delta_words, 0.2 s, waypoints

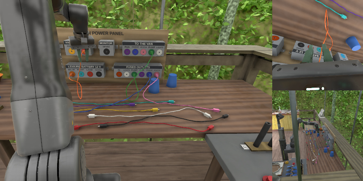R -278 207 757, -15 95 27, -87 0 -50, 24. Base. Camera 443, 1 46 89, 100 -2 0

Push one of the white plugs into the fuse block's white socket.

R right 13 down 25 near 33 tipaway 1 ccw 9 tipleft 1 B500500500
